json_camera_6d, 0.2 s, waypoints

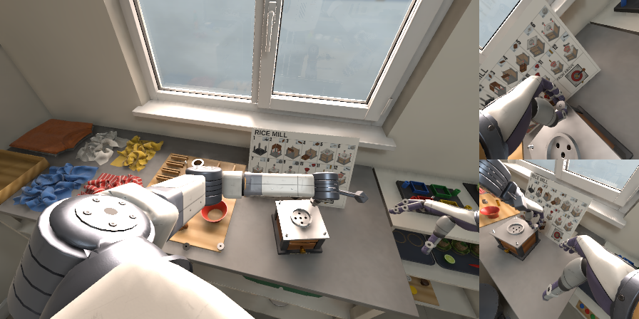R 469 191 567, -43 70 57, -17 -68 71, 96, tips 15 -12 123, 21 106 124, 4 106 125, -13 107 122, -28 104 102. L 274 148 749, -1 72 69, -33 65 -68, 16, tips 16 -32 124, 23 -62 124, 7 -64 124, -10 -40 64, -21 -39 58. Base. Camera 754, 0 -72 -69
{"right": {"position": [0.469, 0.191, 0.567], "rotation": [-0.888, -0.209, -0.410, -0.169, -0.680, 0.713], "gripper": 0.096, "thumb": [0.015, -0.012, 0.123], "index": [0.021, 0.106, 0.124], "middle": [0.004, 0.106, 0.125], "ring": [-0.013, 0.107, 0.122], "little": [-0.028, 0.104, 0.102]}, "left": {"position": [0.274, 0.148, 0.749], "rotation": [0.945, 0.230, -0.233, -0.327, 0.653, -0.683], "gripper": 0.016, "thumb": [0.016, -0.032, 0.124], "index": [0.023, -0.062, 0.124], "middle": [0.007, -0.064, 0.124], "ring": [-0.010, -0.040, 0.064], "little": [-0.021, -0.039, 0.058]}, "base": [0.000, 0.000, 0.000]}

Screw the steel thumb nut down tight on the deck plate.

{"right": {"position": [0.468, 0.191, 0.568], "rotation": [-0.888, -0.209, -0.409, -0.169, -0.679, 0.714], "gripper": 0.096, "thumb": [0.015, -0.012, 0.123], "index": [0.021, 0.106, 0.124], "middle": [0.004, 0.106, 0.125], "ring": [-0.013, 0.107, 0.122], "little": [-0.028, 0.104, 0.102]}, "left": {"position": [0.273, 0.147, 0.750], "rotation": [0.702, 0.494, -0.513, -0.712, 0.482, -0.510], "gripper": 0.001, "thumb": [0.019, -0.065, 0.108], "index": [0.021, -0.048, 0.119], "middle": [0.006, -0.049, 0.117], "ring": [-0.010, -0.040, 0.061], "little": [-0.020, -0.039, 0.056]}, "base": [0.000, 0.000, 0.000]}
